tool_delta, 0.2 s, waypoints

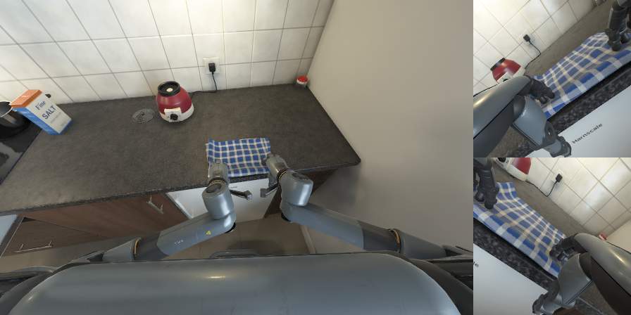R 131 581 327, -3 98 21, -13 -22 97, 84, tips 17 -4 124, 28 96 124, 6 99 124, -17 96 121. L -54 583 302, -3 97 22, 14 22 -96, 84, tips 16 3 124, 28 -96 125, 6 -98 125, -17 -95 121. Base. Head -2 55. Camera 1489, 0 82 57, 100 0 0

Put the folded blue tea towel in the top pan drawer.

R501487507483501500495t500502500i500497500m500499500r500496500 L498513507516499500495t501497501i500504501m500501500r501504500 B500500499
